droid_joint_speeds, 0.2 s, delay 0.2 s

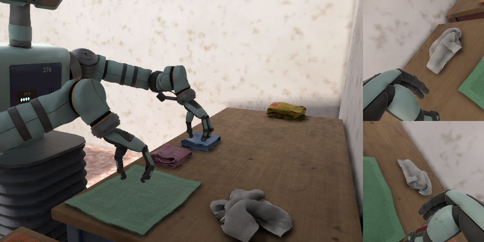R joints 59 47 -38 106 77 -94 65, 560 -139 931, 0 1 -100, 94 34 0, 34, tips 13 16 105, 18 63 105, 4 63 105. L joints 65 55 -46 102 77 -90 74, 583 183 937, -1 0 -100, -99 15 1, 33, tips 12 -16 105, 18 -62 106, 4 -62 105. Torso joints 219. Base. Camera 912 -646 1214, -41 88 -25, 91 42 1

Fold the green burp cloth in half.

[0.05, -0.02, -0.04, -0.02, -0.03, -0.14, 0.24, 0.58, 0.000, 0.000, 0.000, 0.000, 0.000, 0.000, 0.000, 0.000, 0.000, 0.06, -0.09, -0.04, -0.03, -0.02, -0.06, 0.08, 0.58, 0.000, 0.000, 0.000, 0.000, 0.000, 0.000, 0.000, 0.000, 0.000, 0.000, 0.000, 0.000, 0.00]
